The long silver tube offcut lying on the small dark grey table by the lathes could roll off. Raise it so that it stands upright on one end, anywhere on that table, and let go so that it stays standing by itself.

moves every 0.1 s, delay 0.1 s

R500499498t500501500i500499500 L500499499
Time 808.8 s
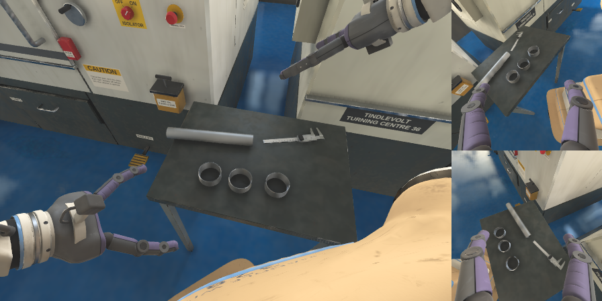C553 R540559352445571544564503577126t500426646i500574647e625523299 L469590287561562550547523415126t500575646i500426647e381566231

R500500499499501500500t500512500i500488500
R499501499498503501500
R498504499497506503500t500510499i500490499
R497507500495509504500t500507499i500490499
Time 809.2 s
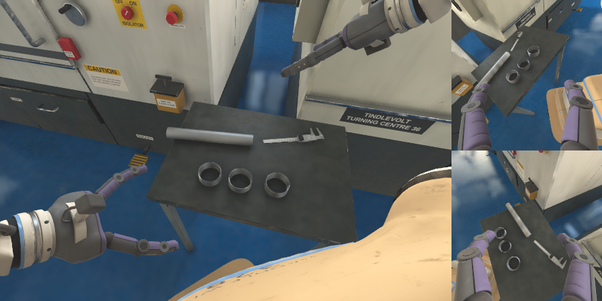C553 R539561352446571544568507573107t500438646i500561647e624524299 L469590287561562550547523415126t500575646i500426647e381566232

R497509501493511505500t500506500i500489500
R496512501491512506500t500505500i500488500
R496513500490513507500t500506500i500488500
R495513501491514507500t500507500i500488500
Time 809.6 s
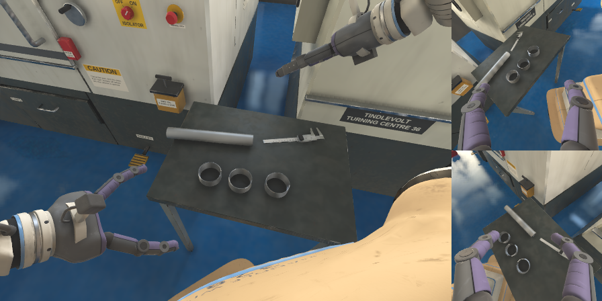C553 R538566353447573544579522558085t500446646i500547647e623527303 L469590287561562550547523415126t500575646i500426647e381566231

R495512501491514506500t500508500i500490500
R496513501491514506500t500508500i500495500
R496514501491514506500t500508500i500496500
R496514500491514506500t500508500i500498500
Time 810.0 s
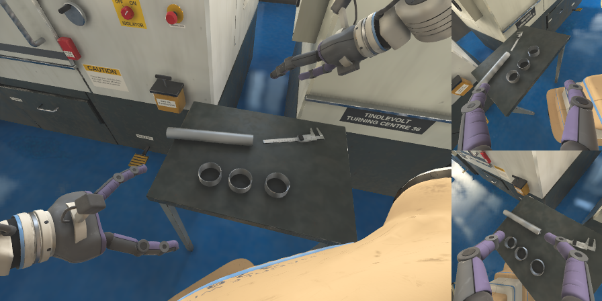C553 R536573354450574545586537535066t500456646i500538647e618538311 L469590287561562550547523415126t500575646i500426647e381566231

R496513501491514506500t500501500i500493499
R496515502490514506500t500511499i500479496
R496515502491514506500t500505500i500494500
R497515501491514506500t500502500i500507501
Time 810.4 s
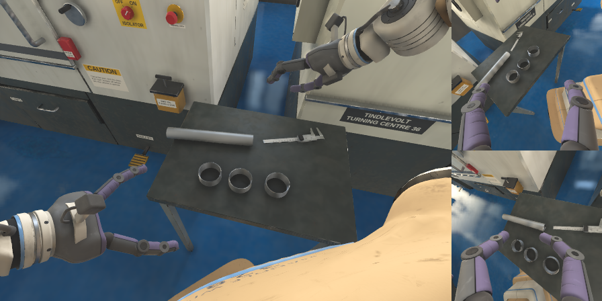C553 R534580356452576544587549510043t500465646i500525645e615543315 L469590287561562550547523415126t500575646i500426647e382566231

R496514501491513506500
R496515501491514506500t500498500
R496515501491514506500
R495515501491514507500
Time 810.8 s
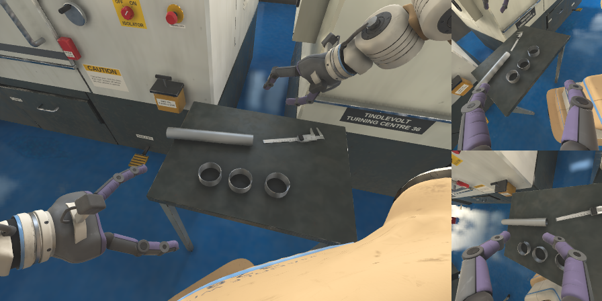C553 R532587357454578543581556485057t500463646i500536646e612548317 L469590287561562550547523415126t500575646i500426647e382566231

R495516502491514507500
R496516502491514506500
R496515502491514506500
R496516501491514506500
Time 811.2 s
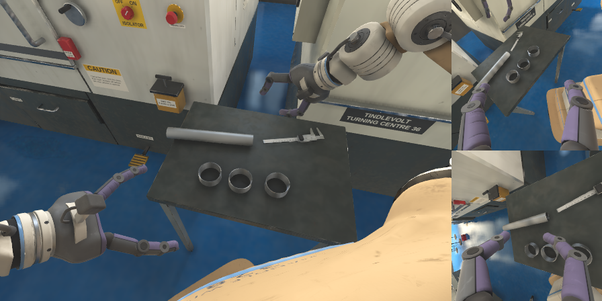C553 R530595359455579541569560460057t500463646i500537646e610553318 L469590287561562550547523415126t500575646i500426647e382566231

R496517501491514507500
R495517502491514507500
R495517502490514506500
R496517501490514506500
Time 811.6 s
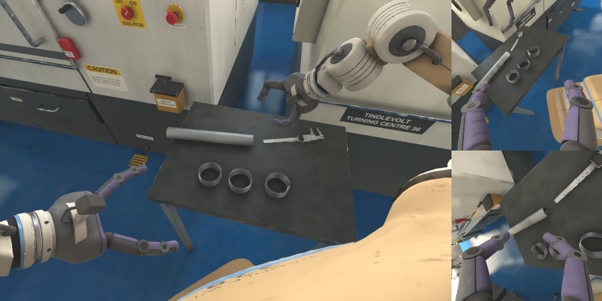C553 R528603360456581539552558438057t500463646i500537646e607558318 L469590287561562550547523415126t500575646i500426647e382566232

R496518502491514506500
R496518502491514507500
R496518501491514507500
R496518501491514506500
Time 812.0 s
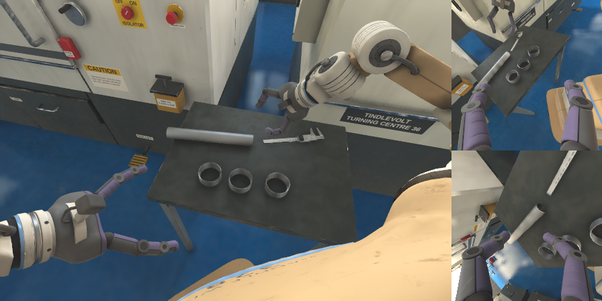C553 R527612361456582536532552421057t500463646i500537646e606563317 L469590287561562550547523415126t500575646i500426647e382566231

R495518502491514506500
R496518502491513507500
R496518502491513507500
R496518502492513506500
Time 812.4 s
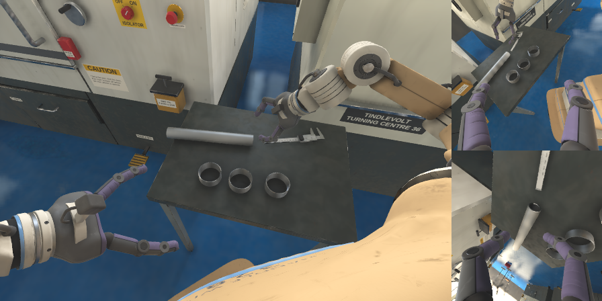C553 R525621362454583533509541409057t500463646i500537646e604569315 L469590287561562550547523415126t500575646i500426647e382566231

R496516501493512505500
R496514500493511505500
R498510500495508504500
R499506500497505502500
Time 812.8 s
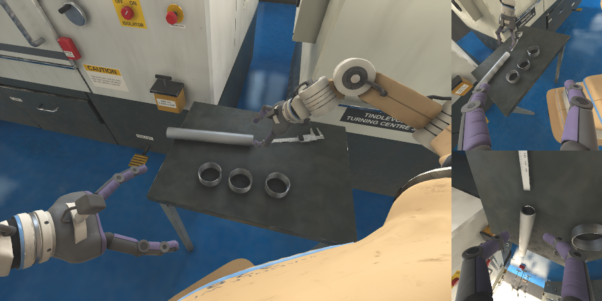C553 R523628363454583532492532406057t500463646i500537646e602573314 L469590287561562550547523415126t500575646i500426647e382566231

R499502500498503501500
R499500499
hold
hold
hold
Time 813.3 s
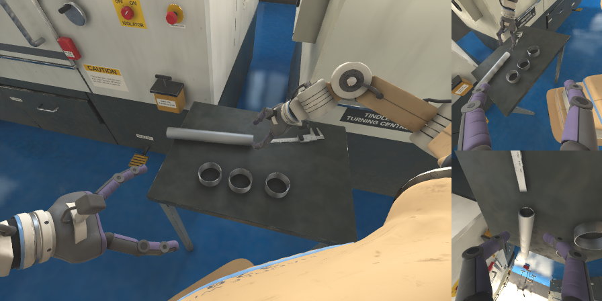C553 R523629364454583531489530405057t500463646i500537646e601574314 L469590287561562550547523415126t500575646i500426647e382566231

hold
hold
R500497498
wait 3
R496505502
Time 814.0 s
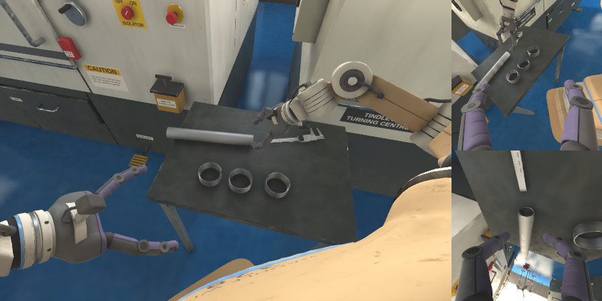C553 R523628363454583531489530405057t500463646i500537646e602573314 L469590287561562550547523415126t500575646i500426647e382566231

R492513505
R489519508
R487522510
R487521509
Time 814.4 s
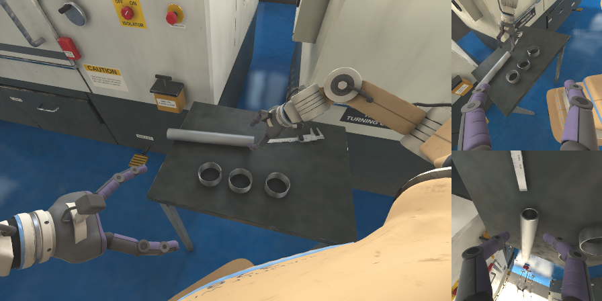C553 R519635367454583531489530405057t500463646i500537646e596578314 L469590287561562550547523415126t500575646i500426647e382566232

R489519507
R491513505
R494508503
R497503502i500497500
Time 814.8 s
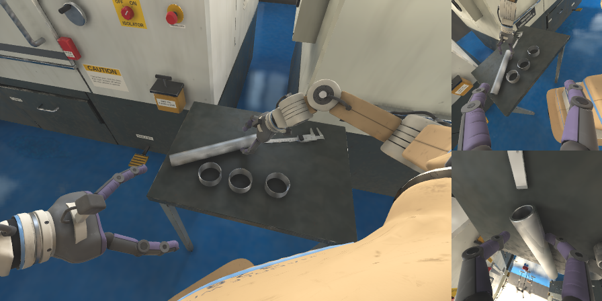C553 R515643370454583531489529405060t500463646i500539646e591582315 L469590287561562550547523415126t500575646i500426647e382566232

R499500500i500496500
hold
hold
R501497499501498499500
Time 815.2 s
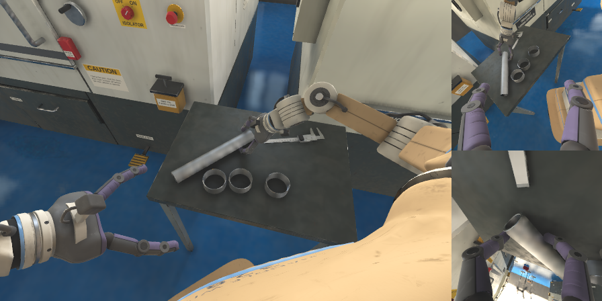C553 R515644370454583531489530405057t500463646i500537646e591582314 L469590287561562550547523415126t500575646i500426647e382566231

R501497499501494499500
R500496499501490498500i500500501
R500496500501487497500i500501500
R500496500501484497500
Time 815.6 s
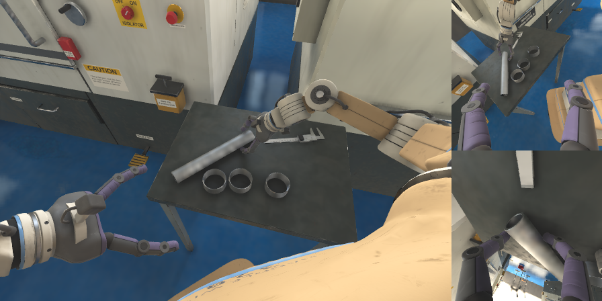C553 R515643370453584527501531405057t500463646i500536647e590580317 L469590287561562550547523415126t500575646i500426647e382566231

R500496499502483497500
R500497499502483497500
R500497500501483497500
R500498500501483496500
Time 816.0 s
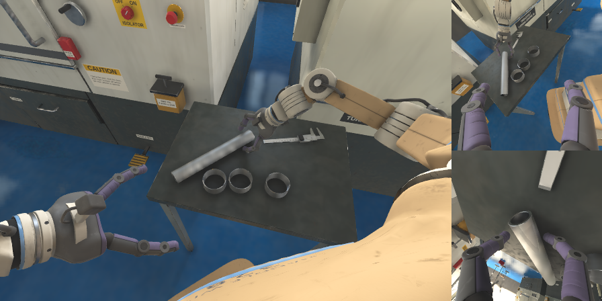C553 R515643370451585517526533409058t500463646i500537646e587576321 L469590287561562550547523415126t500575646i500426647e382566231

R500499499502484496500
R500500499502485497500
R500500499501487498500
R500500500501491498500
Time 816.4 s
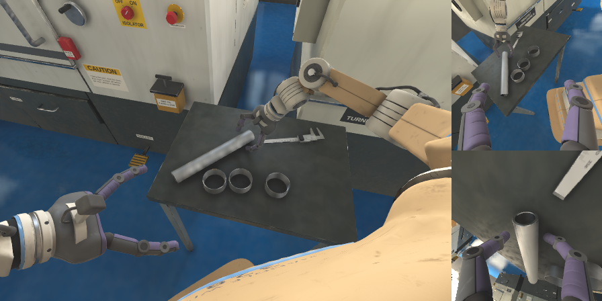C553 R515643370452587507548533419058t500463646i500537646e582573325 L469590287561562550547523415126t500575646i500426647e382566231

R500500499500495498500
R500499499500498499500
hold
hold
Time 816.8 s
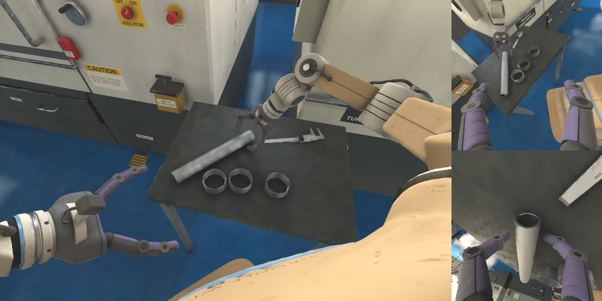C553 R515644370453588504555533423057t500463646i500537646e581572326 L469590287561562550547523415126t500575646i500426647e382566231

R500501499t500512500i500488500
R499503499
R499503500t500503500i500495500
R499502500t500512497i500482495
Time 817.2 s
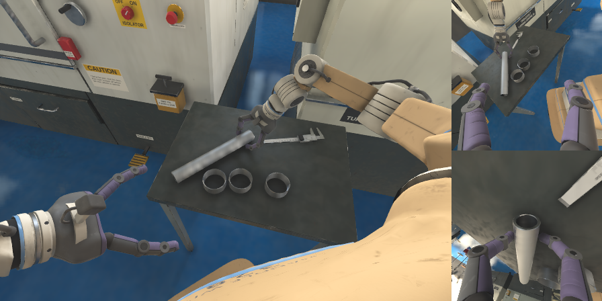C553 R515645371453588504555532423038t500472646i500526646e580573327 L469590287561562550547523415126t500575646i500426647e382566232

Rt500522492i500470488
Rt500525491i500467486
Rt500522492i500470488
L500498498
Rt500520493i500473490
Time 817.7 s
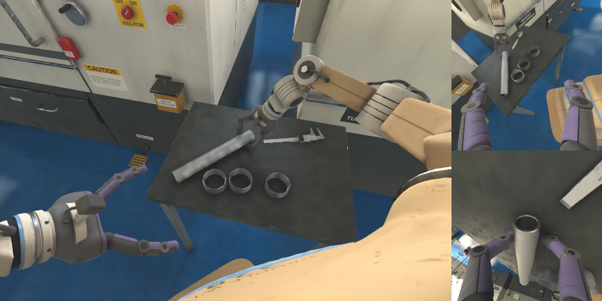C553 R515645371453588504554532423032t500474645i500523645e580573326 L469590287561562550547523415126t500575646i500426647e382566231

Rt500519494i500475491
R500498498t500518494i500476492
R501493495
R502485491499501501500
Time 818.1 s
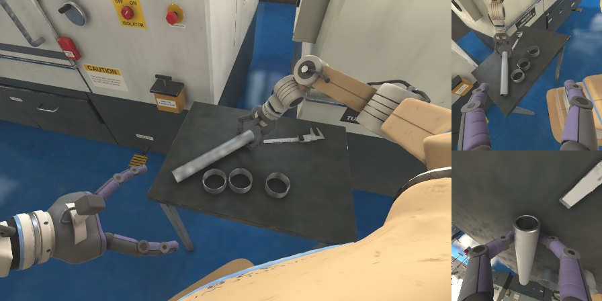C553 R515645370454589504555532423033t500474645i500524646e581573326 L469590287561562550547523415126t500575646i500426647e382566231

R503471487498503501500
R503459483496503501500i500473490e516483503
R500452481495504501500e516474507
R496451480494505501500e512470509
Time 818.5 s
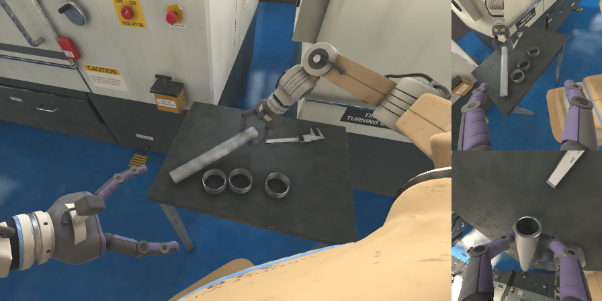C553 R516630363453588502550529418033t500475645i500525646e588566326 L469590287561562550547523415126t500575646i500426647e381566231

R491452481493506502500e507469510
R487452483492507502500e502470510
R484455485492507502500e496471511
R481457486492507502500e492472511
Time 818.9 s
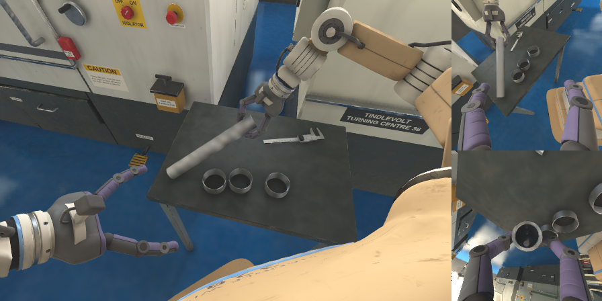C553 R511611356451587498541521411033t500475645i500525646e590553330 L469590287561562550547523415126t500575646i500426647e382566231

R478459487492507502500e488472511
R476460488491507502500e485473510
R475464489491508503500e485475509
R475467489492508503500e485477508
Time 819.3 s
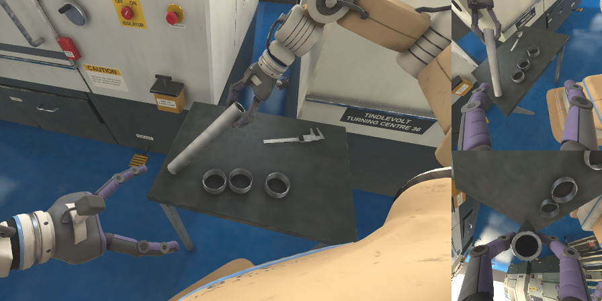C553 R501595351448585493530510405033t500475645i500524646e585542335 L469590287561562550547523415126t500575646i500426647e382566231

R478472490493507502500e485480507
R482477492494506502500e487484506
R486483494495504502500e490490504
R491489496497502501500e492493503
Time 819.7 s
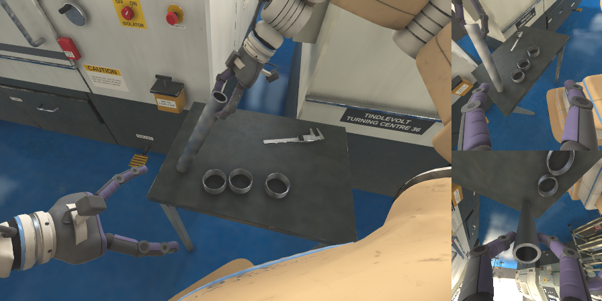C553 R493587348446583489521501402033t500475645i500524646e580535336 L469591287561562550547523415126t500575646i500426647e382566231

Re496495502
hold
R501497498
hold
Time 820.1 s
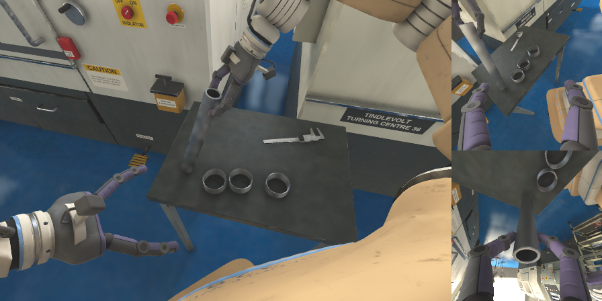C553 R492585347446583489521500402033t500475645i500524646e579534336 L469590287561562550547523415126t500575646i500426647e382566231

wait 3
R500498498
hold
hold
R496497498t500514496i500476491
R492497497t500512497i500480493
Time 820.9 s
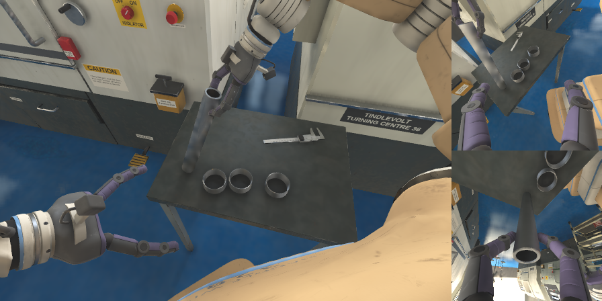C553 R491585347446583489521500402033t500475645i500524646e579534337 L469590287561562550547523415126t500575646i500426647e382566231

R486496496t500510498i500483494
R481495495t500509498i500485495
R477496495t500508498i500487496
R476496495t500507498i500488496
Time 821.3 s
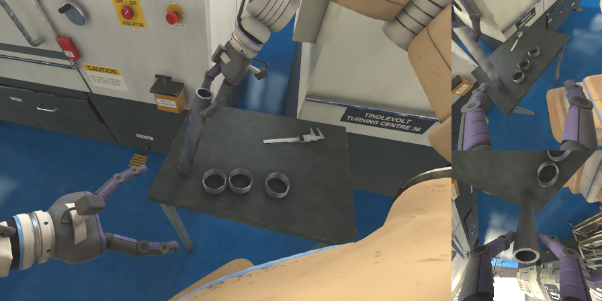C553 R485584346446583489521500402033t500474646i500524646e572533338 L469590287561562550547523415126t500575646i500426647e382566231

R477497495i500489496
R478498495t500507498i500490497
R481499495500501501500t500507498
R484500496t500506498
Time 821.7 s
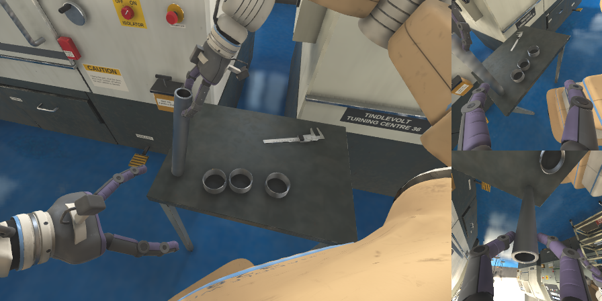C553 R475584345445583489521500402034t500473646i500524646e563532339 L469590287561562550547523415126t500575646i500426647e382566231

R489500496500500500500i500491497
R494501497 L500499499
R498501498
hold
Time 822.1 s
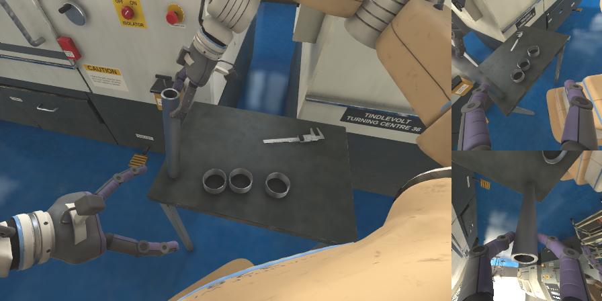C553 R470584344445583489520500402034t500473646i500523645e560532339 L469590287561562550547523415126t500575646i500426647e382566231

hold
R497500497
R493500495
R488500493i500492499
R486500492t500506499
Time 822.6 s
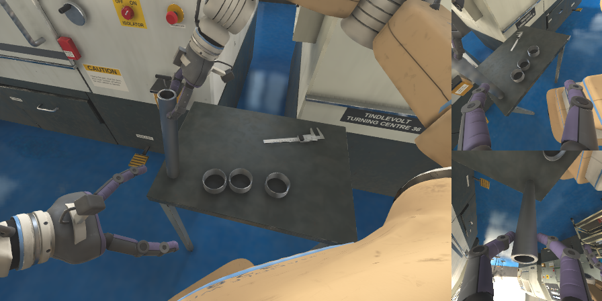C553 R468584343445583489520500402034t500473646i500523645e557532339 L469590287561562550547523415126t500575646i500426647e382566231

R485501491
R487501492
R490502494
R494501495
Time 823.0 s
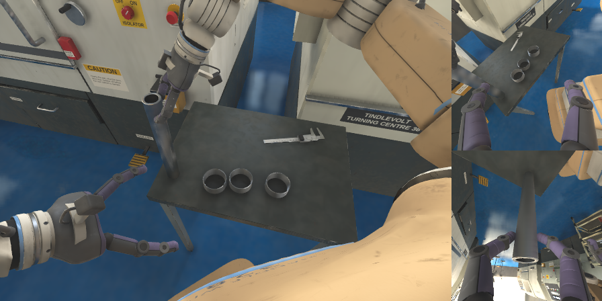C553 R461584339445583489520500402034t500474646i500524646e551532338 L469590287561562550547523415126t500575646i500426647e382566232

R499501497
hold
hold
R502500499t500503500i500496499
R503500499t500500499i500499500
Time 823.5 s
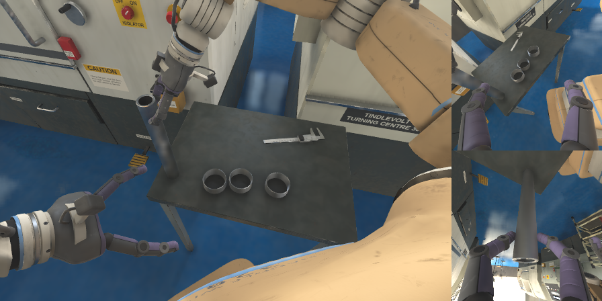C553 R460584339445583489520500402034t500473646i500524646e551532338 L469590287561562550547523415126t500575646i500426647e382566231

R505498499t500498500i500502500
R506496500t500496500i500504500
R509491501t500490500i500511500
R513487501t500484500i500518500e511488500
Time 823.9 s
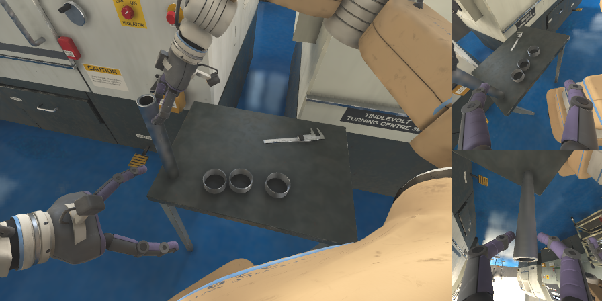C553 R462582339445583489520500402044t500468646i500529646e553531338 L469590287561562550547523415126t500575646i500426647e382566231

R519483502e516482499
R523479503i500509500
R524478503
R523477503e519484497
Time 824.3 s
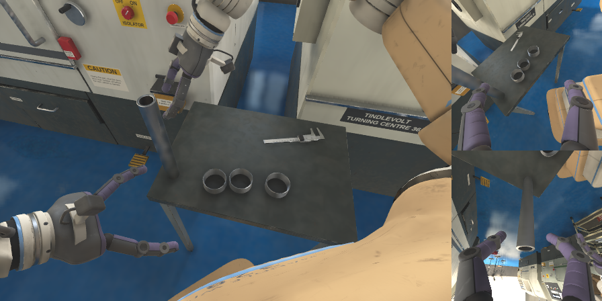C553 R471574341445583489520500402071t500456646i500543646e562525338 L469590287561562550547523415126t500575646i500426647e382566231

R520481503e516483496
R516485502
R510489501
R506492500
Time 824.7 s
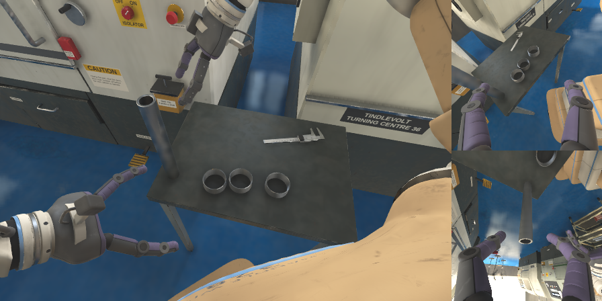C553 R478568343445583489520500402071t500456646i500543646e568520337 L469590287561562550547523415126t500575646i500426647e382566231

R503496499
hold
hold
hold
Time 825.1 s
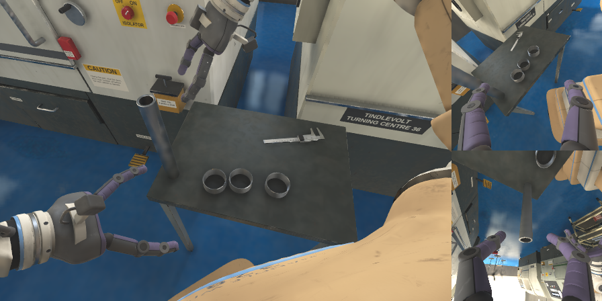C553 R479567343445583489520500402071t500456646i500543646e568519337 L469590287561562550547523415126t500575646i500426647e382566231

hold
hold
hold
hold
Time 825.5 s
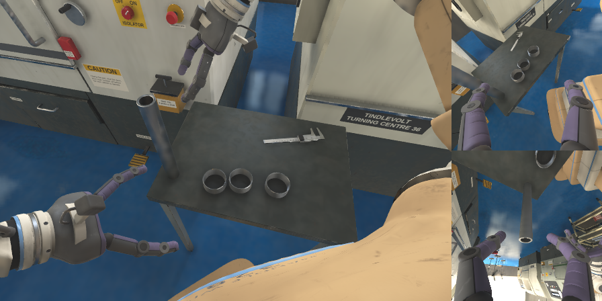C553 R479567343445583489520500402071t500456646i500543646e568519337 L469590287561562550547523415126t500575646i500426647e382566231

hold
hold
hold
hold
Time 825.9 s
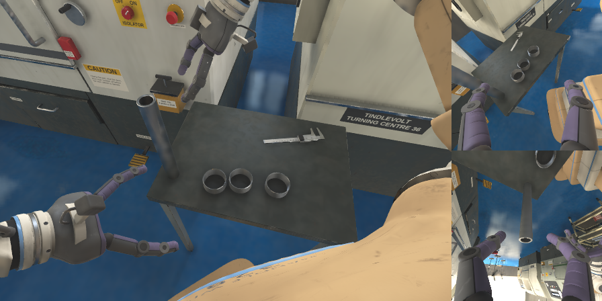C553 R479567343445583489520500402071t500456646i500543646e568519337 L469590287561562550547523415126t500575646i500426647e382566231

done
